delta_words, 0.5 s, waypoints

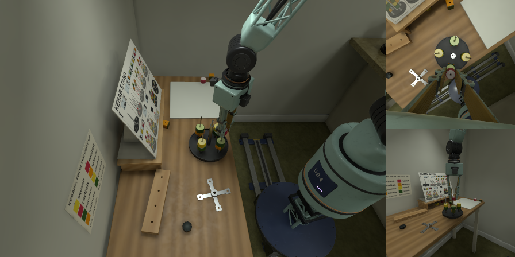R 158 696 586, 0 100 0, 64 0 77, 30. Base. Camera 874, 4 77 64, 100 -5 0

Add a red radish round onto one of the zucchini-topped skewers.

R down 51 tipaway 0 close 30 B500500500
